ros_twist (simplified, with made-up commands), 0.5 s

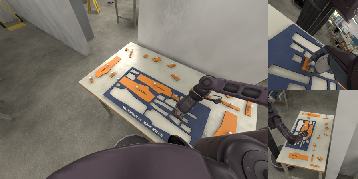R 250 -288 837, 0 0 -100, -52 85 0, 6, tips 13 29 104, 20 47 105, 6 49 105, -9 34 52, -17 33 47. Base. Camera 118 -13 1347, 53 -7 -85, -14 -99 0

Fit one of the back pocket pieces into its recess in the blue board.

twist: {linear: {x: 0.004, y: 0.000, z: -0.013}, angular: {x: 0.00, y: 0.00, z: 0.08}}
gripper: {position: 0.000}
thumb: {thumb_x: 0.000, thumb_y: 0.000, thumb_z: 0.000}
index: {index_x: 0.000, index_y: 0.000, index_z: 0.000}
middle: {middle_x: 0.000, middle_y: 0.000, middle_z: 0.000}
ring: {ring_x: 0.000, ring_y: 0.000, ring_z: 0.000}
little: {little_x: 0.000, little_y: 0.000, little_z: 0.000}
cmd_vel: {linear: {x: 0.000, y: 0.000}, angular: {z: 0.000}}
